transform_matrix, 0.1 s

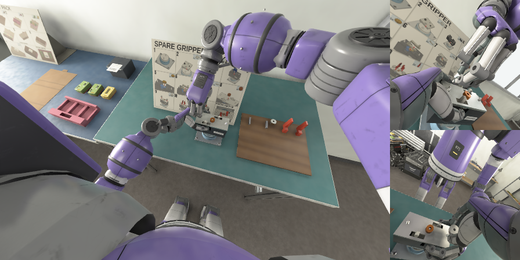R 378 74 1012, -1 1 -100, -97 26 1, 21, tips 15 28 124, 24 63 126, 6 64 126, -10 41 63. L 379 42 947, 3 -95 -32, -100 -2 -3, 44, tips 16 -17 124, 21 -74 125, 6 -77 125, -12 -81 121. Base. Head 15 61. Camera 85 16 1402, 47 13 -87, 26 -97 0
right matrix: -0.259 -0.966 -0.010 0.378 -0.966 0.259 0.007 0.074 -0.005 0.011 -1.000 1.012; gripper: 0.021; thumb: 0.015 0.028 0.124; index: 0.024 0.063 0.126; middle: 0.006 0.064 0.126; ring: -0.010 0.041 0.063
left matrix: -0.020 -0.999 0.033 0.379 -0.320 -0.025 -0.947 0.042 0.947 -0.030 -0.319 0.947; gripper: 0.044; thumb: 0.016 -0.017 0.124; index: 0.021 -0.074 0.125; middle: 0.006 -0.077 0.125; ring: -0.012 -0.081 0.121
base: 0.000 0.000 0.000
head: 0.261 1.065

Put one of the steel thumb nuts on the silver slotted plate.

right matrix: -0.259 -0.966 -0.010 0.378 -0.966 0.259 0.007 0.074 -0.004 0.011 -1.000 1.012; gripper: 0.005; thumb: 0.016 0.032 0.123; index: 0.024 0.063 0.125; middle: 0.006 0.062 0.125; ring: -0.010 0.040 0.063
left matrix: -0.017 -0.999 0.030 0.379 -0.321 -0.023 -0.947 0.043 0.947 -0.026 -0.320 0.946; gripper: 0.063; thumb: 0.015 -0.006 0.124; index: 0.021 -0.088 0.125; middle: 0.005 -0.090 0.125; ring: -0.012 -0.091 0.121
